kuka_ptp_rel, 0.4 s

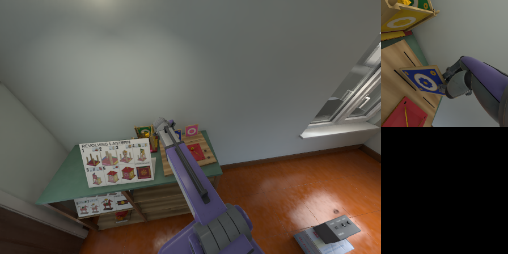R joints 6 90 111 -36 -58 11, 723 -173 188, -13 -49 -86, 96 -27 0, 0, tips 15 39 123, 24 55 121, 7 54 123, -9 29 71, -17 31 63. Torso joints 670. Base. Camera 28 124 860, 64 -42 -65, -55 -84 0

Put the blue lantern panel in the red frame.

PTP_REL {A1 0.73, A2 7.39, A3 -5.2, A4 9.44, A5 -0.57, A6 -16.40}
GRIP(0.0)
